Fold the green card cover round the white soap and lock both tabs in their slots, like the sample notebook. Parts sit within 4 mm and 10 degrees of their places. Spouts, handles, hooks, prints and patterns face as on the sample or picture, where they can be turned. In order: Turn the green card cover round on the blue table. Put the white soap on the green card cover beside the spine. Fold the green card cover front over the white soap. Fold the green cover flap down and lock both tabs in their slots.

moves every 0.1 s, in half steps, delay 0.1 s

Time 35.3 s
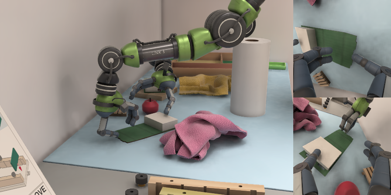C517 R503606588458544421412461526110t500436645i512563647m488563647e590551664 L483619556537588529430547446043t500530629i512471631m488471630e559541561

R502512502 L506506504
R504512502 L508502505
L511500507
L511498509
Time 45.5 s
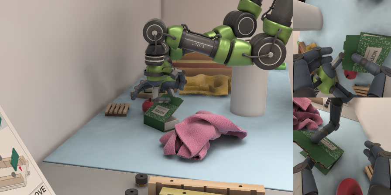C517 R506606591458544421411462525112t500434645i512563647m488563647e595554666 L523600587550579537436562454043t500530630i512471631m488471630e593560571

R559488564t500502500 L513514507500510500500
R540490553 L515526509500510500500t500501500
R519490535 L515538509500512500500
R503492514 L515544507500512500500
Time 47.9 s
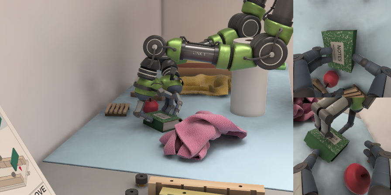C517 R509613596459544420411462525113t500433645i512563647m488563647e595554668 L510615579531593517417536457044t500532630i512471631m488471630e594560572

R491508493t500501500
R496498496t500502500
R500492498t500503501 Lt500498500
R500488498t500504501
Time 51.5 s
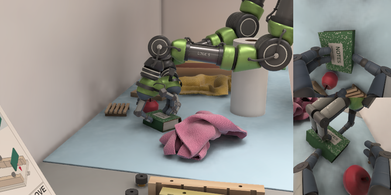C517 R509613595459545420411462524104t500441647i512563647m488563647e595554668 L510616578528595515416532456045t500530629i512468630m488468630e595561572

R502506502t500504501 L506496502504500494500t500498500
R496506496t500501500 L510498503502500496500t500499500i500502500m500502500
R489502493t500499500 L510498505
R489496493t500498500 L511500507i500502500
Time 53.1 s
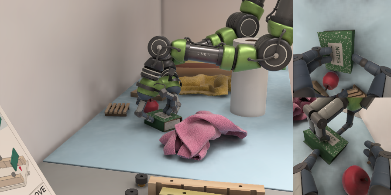C517 R508613595459544420411461525111t500434645i512563647m488563647e594554667 L511617579526595514415530456043t500529629i512470630m488470630e597561572

Li500501500
R498498498
Rt500505501 Lt500499500
R496498496 L506504504i500501501m500501501
R494500494 L508504503
R489498493 L508506505500500500500i500501501
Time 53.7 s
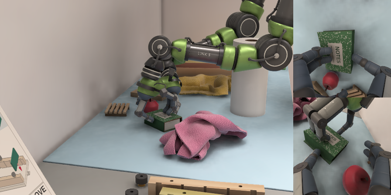C517 R508613595459544420411462525111t500435645i512563647m488563647e594554667 L511617579526596514415529456043t500530629i512470630m488470630e597561572

R487498491t500506501 L510506505
R487496489 L511508507
R487496489t500507502 L511508507498500502500
R496496494t500507502 L508510503496502504500
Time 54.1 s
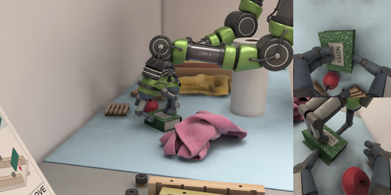C517 R507613594459545420411462524111t500434645i512563647m488563647e592552666 L511617579525596514415529455043t500531629i512471631m488471631e598562572

R502496500 L506512502496502506500t500498501
R504498502t500509502 Lm500499501
Lt500497500
Rt500507502 Li500500501
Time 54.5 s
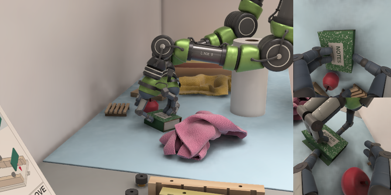C517 R507613594459544421411461524109t500436646i512563647m488563647e593553666 L511617579522597512414525455044t500531630i512471630m488471630e600562572

hold
hold
R502494504t500506501 L504510500502500496500t500499500i500497502m500497502
R509492507 L500506494503500492500t500500499
R515490513 L493500490505500488500m500497502
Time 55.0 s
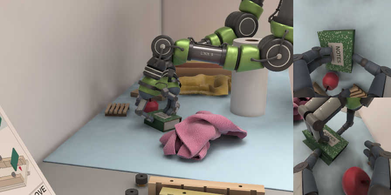C517 R508613594458544421411461525108t500437646i512563647m488563647e594554667 L510617579523596513414527455044t500531630i512470630m488469630e598561572

R517488515t500499501i500504500m500504500 L491492489507500485500t500504503i500495504m500495504
R521482516t500488500i500510500m500510500 L489476489505500488500t500510512i500490513m500490513
R525474518t500486499 L489458491504500494500i500494511m500493511
R534462524t500489499m500506500 L487436489t500507509i500495508m500495508
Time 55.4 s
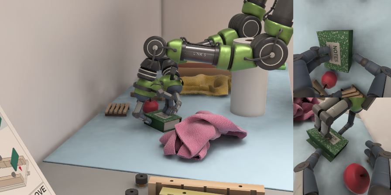C517 R510611597458544421412461525119t500434647i512570647m488570647e600557669 L508615577531594516417535456060t500537636i512461639m488460639e592560571

R542452529t500495499 L485420487t500504504i500499502m500499502
R545446535 L481408485
R545446535 L481408485
R538454529 L483422487
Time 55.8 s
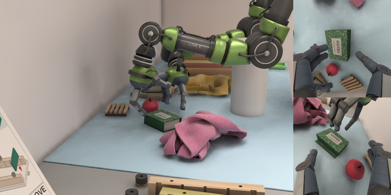C517 R517602602458544421412461526126t500426646i512573647m488573647e609560673 L505601575531594517417535457068t500543643i512458644m488458644e587558571

R530464522 L489440489
R517478513 L493464492
hold
hold
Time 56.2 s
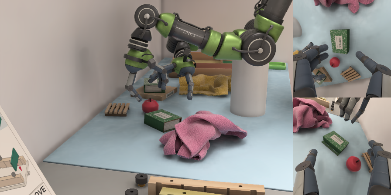C517 R522597606458544421412461525126t500426646i512573647m488573647e614562674 L503591573531594517417535457068t500543643i512458644m488458644e583557570

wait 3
L504498502
L504498504
hold
L502498502
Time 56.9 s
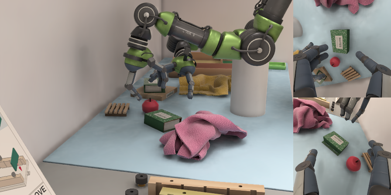C517 R522597606458544421412461525126t500426646i512573647m488573647e614561674 L503591573531594516417535457068t500543643i512458644m488458644e584557570

hold
hold
hold
hold
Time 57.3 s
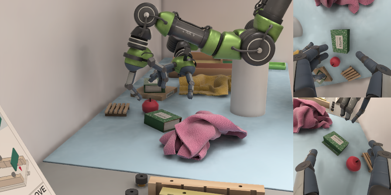C517 R522597606458544421412461525126t500426646i512573647m488573647e614561674 L503591573531594516417535457068t500543643i512458644m488458644e583557570

hold
hold
hold
hold
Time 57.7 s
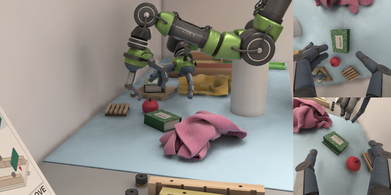C517 R522597606458544421412461525126t500426646i512573647m488573647e614561674 L503591573531594516417535457068t500543643i512458644m488458644e583557570

done
